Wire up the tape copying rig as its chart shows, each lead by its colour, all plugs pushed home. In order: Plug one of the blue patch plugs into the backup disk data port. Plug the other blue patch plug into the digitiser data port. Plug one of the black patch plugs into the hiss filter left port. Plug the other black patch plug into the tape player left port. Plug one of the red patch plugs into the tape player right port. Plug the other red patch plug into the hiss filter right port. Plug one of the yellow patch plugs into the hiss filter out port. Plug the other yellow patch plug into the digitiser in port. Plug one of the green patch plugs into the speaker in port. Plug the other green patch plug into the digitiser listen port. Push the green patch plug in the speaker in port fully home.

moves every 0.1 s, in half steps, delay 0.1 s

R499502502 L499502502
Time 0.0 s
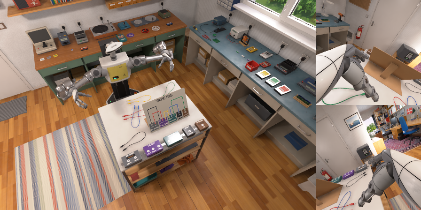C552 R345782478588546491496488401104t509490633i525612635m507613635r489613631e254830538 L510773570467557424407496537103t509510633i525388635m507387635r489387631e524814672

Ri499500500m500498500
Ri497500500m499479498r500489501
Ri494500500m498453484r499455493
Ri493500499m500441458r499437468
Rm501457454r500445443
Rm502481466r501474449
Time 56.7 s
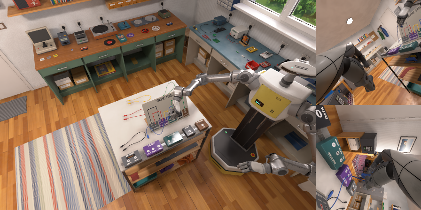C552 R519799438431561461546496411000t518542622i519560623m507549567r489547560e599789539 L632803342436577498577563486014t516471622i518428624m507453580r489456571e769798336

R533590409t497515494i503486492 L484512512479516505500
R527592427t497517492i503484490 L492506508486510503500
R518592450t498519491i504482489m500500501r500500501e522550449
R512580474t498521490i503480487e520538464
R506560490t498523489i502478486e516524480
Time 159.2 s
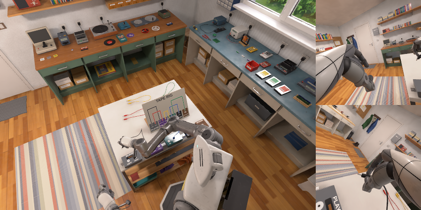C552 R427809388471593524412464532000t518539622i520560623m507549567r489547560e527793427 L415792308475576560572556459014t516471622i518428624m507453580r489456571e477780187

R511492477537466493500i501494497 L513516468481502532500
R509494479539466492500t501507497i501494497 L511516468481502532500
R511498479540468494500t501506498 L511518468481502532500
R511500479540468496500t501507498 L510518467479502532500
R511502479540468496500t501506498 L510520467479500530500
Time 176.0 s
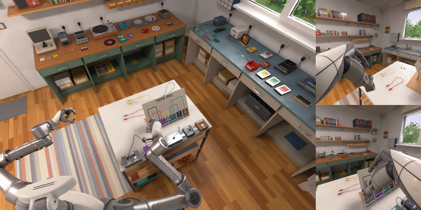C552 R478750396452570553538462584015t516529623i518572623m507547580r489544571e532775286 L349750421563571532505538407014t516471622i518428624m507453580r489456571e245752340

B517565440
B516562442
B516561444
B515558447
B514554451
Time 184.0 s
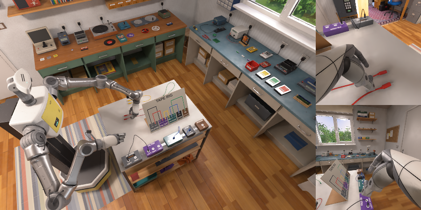C552 R435749380533570563592462494015t516529623i518572623m507547580r489544571e352775289 L427838477449586500471483594014t516471622i518428624m507453580r489456571e366771523

hold
hold
L497502503
hold
L499502502
hold
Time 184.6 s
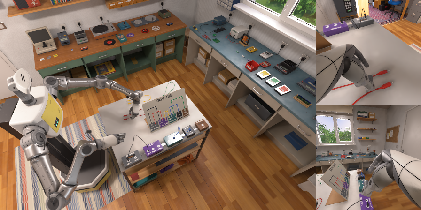C552 R435749380533570563592462494015t516529623i518572623m507547580r489544571e352775289 L427839477449586500471483594014t516471622i518428624m507453580r489456571e366771523

hold
hold
L478508495
L460516489
L448524488
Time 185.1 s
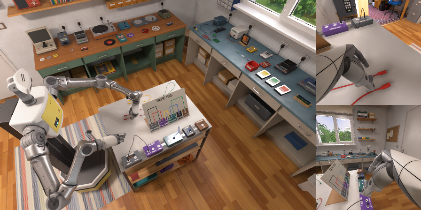C552 R435749380533570563592462494015t516529623i518572623m507547580r489544571e352775289 L424840476449586500471483594014t516471622i518428624m507453580r489456571e364772526

L448528488500500502500
L458532490
L473530492
L487524497
L494522500e502502493
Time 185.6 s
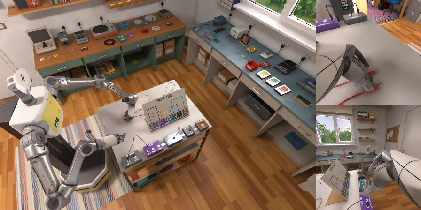C552 R435749380533570563592462494015t516529623i518572623m507547580r489544571e352775289 L415847474449586501472482594014t516471622i518428624m507453580r489456571e359777530

L496516501
L499510502
hold
hold
hold
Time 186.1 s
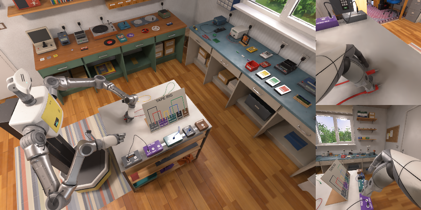C552 R435749380533570563592462494015t516529623i518572623m507547580r489544571e352775289 L415849474449586500472482594014t516471622i518428623m507453580r489456571e359778529

Lt500498500i499500501
Lt501495500i500504501
hold
Lt501495500i500504501
Lt501495500i501504500
Lt501495500i501504500
Lt501495500i501505500
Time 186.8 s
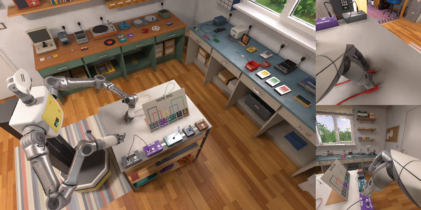C552 R435749380533570563592462494015t516529623i518572623m507547580r489544571e352775289 L415849474449586501471482594005t517465622i518434624m507453580r489456571e359778529

L496502501t501495500i500504500
Lt500501500i500504500
Lt500497499i500502499
Lt501491497i501508496m500500497r500500497
Lt501485494i502512493
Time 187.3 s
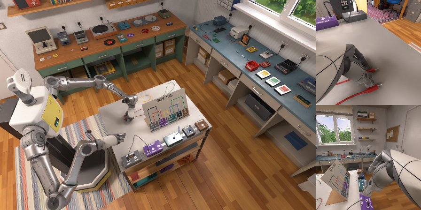C552 R435749380533570563592462494015t516529623i518572623m507547580r489544571e352775289 L415849474449586501471482594000t518461622i519438624m507453580r489456571e359778529

Lt501485494i502512493m500500496r500500497
L498498500t501485494i502513493m500500497r500500497
L498494500t501486494m500500497r500500497
L498486500t501488495i502511495m500500497r500500497
L498480500t500492497i501506497m500500497r500500497
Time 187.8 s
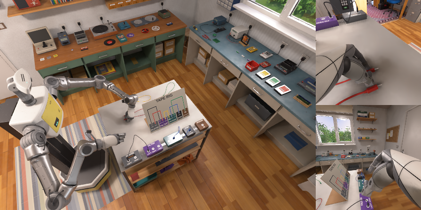C552 R435749380533570563592462494015t516529623i518572623m507547580r489544571e352775289 L415849474449586501471482594000t518460622i519439623m507453575r489456566e359777530

L499474502t500494498i501505498m500500497r500499497
L497470503t500494498m500500497r500499497
L497466503t500494498m500500497r500499497
L498468500t500494498m500500497r500499498
L498480500t500493497i501506497m500499498
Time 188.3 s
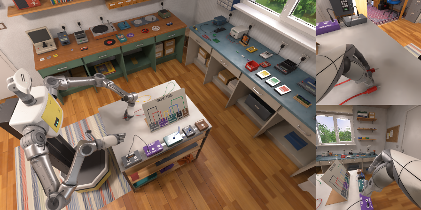C552 R435749380533570563592462494015t516529623i518572623m507547580r489544571e352775289 L415841474449586501471482594000t518460622i519438623m507453570r489455561e358774533

L498492500t500493497i501507497m500499498r500498499
Lt500492497m500499499
Lt500492497
R496504501499500502500 L499498502500500498500t500492497
R492520502494498510500 L506476509494498493500t500492497
